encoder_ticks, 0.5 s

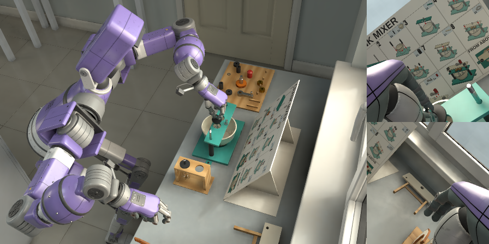R joints 151 99 -82 114 94 -86 11, 405 -432 253, 0 0 -100, 100 9 0, 69, tips 15 5 124, 24 89 126, 6 89 126, -10 40 66. L joints 127 39 -80 120 61 -86 69, 521 55 167, 3 0 -100, -98 19 -3, 0, tips 15 -39 124, 16 -57 125, 7 -44 63, -10 -42 56. Torso joints 307. Base. Camera 696 -943 1287, -20 63 -75, 98 20 -8
3767,3174,1111,3347,3115,1064,2173,69,15,5,124,24,89,126,6,89,126,-10,40,66,3488,2490,1140,3414,2742,1071,2837,0,15,-39,124,16,-57,125,7,-44,63,-10,-42,56,307,0,0,2048

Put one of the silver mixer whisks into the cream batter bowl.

3769,3173,1113,3346,3115,1062,2173,69,15,4,124,24,89,126,6,89,126,-10,40,66,3461,2497,1102,3426,2694,1102,2858,0,16,-48,122,18,-48,122,6,-44,63,-10,-42,57,306,0,0,2048
